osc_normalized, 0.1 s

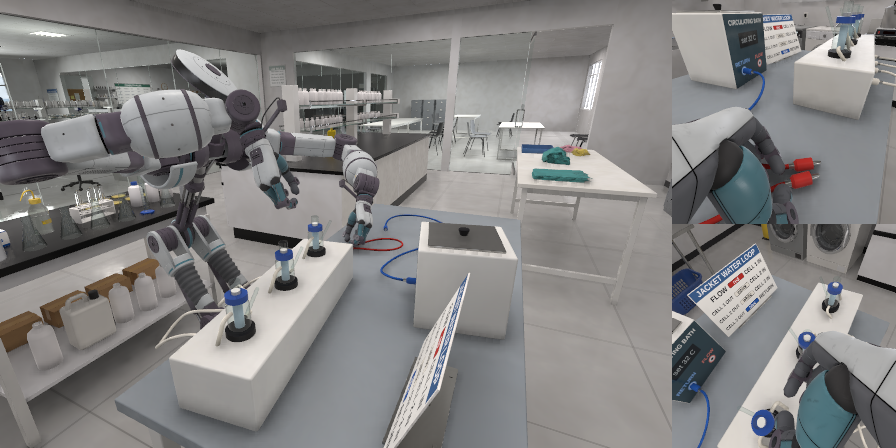R 677 -236 1123, 27 56 -78, 40 -80 -44, 10, tips 24 37 133, 26 79 136, 9 54 93. L 642 107 866, -30 -40 -86, -81 59 0, 5, tips 24 -40 133, 27 -77 135, 9 -54 93. Base. Camera 1211 -928 1360, -49 81 -33, 86 51 -2

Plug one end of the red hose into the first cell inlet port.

[0.000, 0.000, 0.000, 0.000, 0.000, 0.000, 0.84, 0.000, 0.000, 0.000, 0.000, 0.000, 0.000, 0.000, 0.000, 0.000, 0.000, 0.000, -0.014, 0.000, 0.000, 0.000, 0.91, 0.000, 0.000, 0.000, 0.000, 0.000, 0.000, 0.000, 0.000, 0.000, 0.000, 0.000, 0.000]
